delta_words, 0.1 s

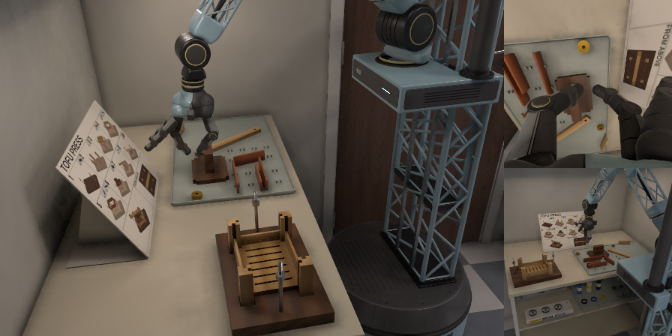R -191 551 1150, -9 100 0, -100 -9 0, 15, tips 0 -20 176, 30 123 159, 0 18 178, -30 122 159. Camera 687, -2 48 88, 100 4 0

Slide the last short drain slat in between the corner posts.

R left 17 down 5 away 52 cw 1 close 1t500500500i500502498m500500500r500504497
